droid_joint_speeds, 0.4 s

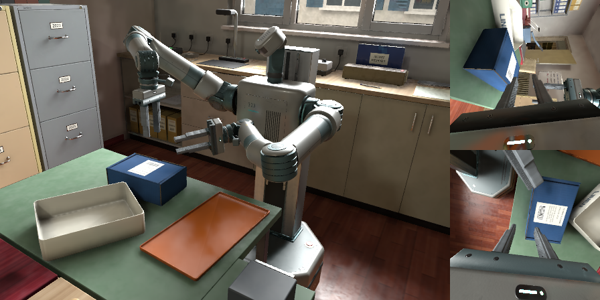R joints -35 130 51 119 122 -82 -40, 472 -295 927, 0 1 -100, 100 9 0, 50. L joints 87 4 -99 143 0 -98 13, 463 -174 897, 75 -64 -15, 21 2 98, 40. Torso joints 472. Base. Camera 1378 597 1401, -78 -49 -40, -54 84 3

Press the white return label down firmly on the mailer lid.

done
